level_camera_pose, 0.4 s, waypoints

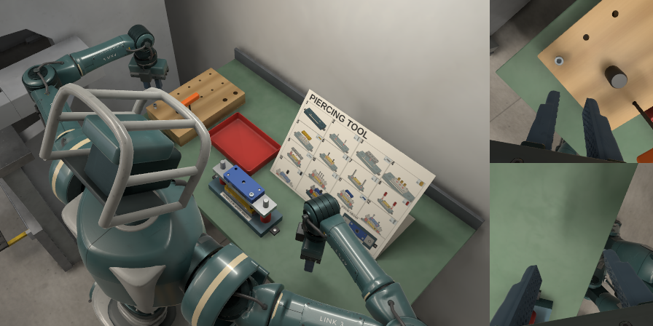R 143 1008 473, 1 100 0, -31 0 -95, 66. L -319 1006 1055, 0 100 -1, 99 -1 -16, 26. Base. Camera 1160, -2 80 60, 100 2 0
R536752368501600500469500405066 L420752514500600499599499484026 B500500500

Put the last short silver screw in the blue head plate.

L416768520500600501600500503026
